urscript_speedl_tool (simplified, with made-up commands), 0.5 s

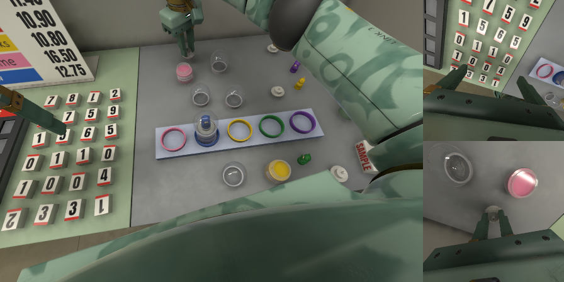R -78 346 476, 0 100 1, -69 1 -73, 22. L -315 229 107, 0 100 1, 96 0 29, 110. Base. Camera 1191, 0 92 40, 100 0 0

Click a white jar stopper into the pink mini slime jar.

right: speedl(in_tool([0.073, 0.090, -0.086, 0.00, 0.01, 1.25]), a=5)
right: rq_move(255)
left: speedl(in_tool([0.000, 0.000, 0.000, 0.00, 0.00, 0.00]), a=5)
left: rq_move(0)
set_base([0.000, 0.000, 0.000])
